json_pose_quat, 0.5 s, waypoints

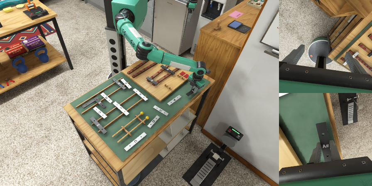R 713 -508 48, 0 -1 -100, 84 -54 0, 23. L 550 32 309, 0 0 -100, 0 -100 0, 110. Base. Camera 643 -1478 1054, -22 62 -76, 94 33 0
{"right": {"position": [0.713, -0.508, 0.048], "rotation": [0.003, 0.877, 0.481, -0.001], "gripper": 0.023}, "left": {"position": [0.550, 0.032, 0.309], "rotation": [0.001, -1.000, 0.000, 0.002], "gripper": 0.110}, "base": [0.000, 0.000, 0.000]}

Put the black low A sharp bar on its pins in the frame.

{"right": {"position": [0.633, -0.481, 0.091], "rotation": [0.001, 0.962, 0.273, 0.001], "gripper": 0.013}, "left": {"position": [0.549, 0.033, 0.310]}}
